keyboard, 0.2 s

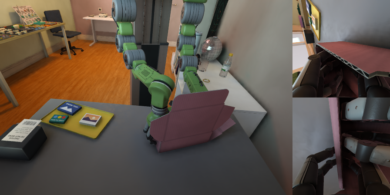R 76 514 423, 2 100 -9, 97 0 26, 4, tips 18 -13 143, 18 7 143, -18 8 143, -18 -12 143. L 79 514 495, -77 61 -16, 60 79 12, 14, tips 18 15 147, 18 -15 146, -18 -12 146, -18 11 145. Base. Camera 541, 3 57 82, 100 -6 0

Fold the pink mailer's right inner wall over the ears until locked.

R> a1 r5 s2 q1 thumb 0 -5 2 index 0 6 2 middle 0 8 3 ring 0 -9 3 L> middle 0 -1 0 ring 0 2 0
